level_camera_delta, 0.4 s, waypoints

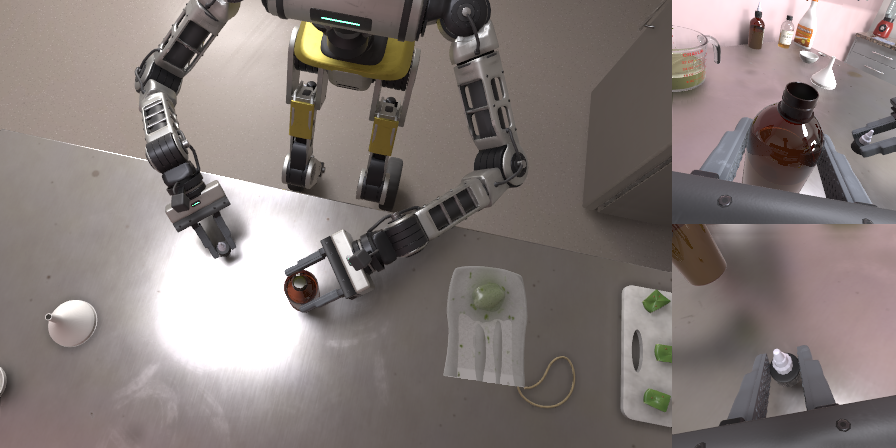R -220 955 267, 41 60 -69, -86 0 -51, 27. L -60 877 169, -88 29 -38, -40 0 92, 60. Camera 1015, 0 95 31, 100 0 0

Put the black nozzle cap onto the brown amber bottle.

R579394580499487500489 L501502618500518500486
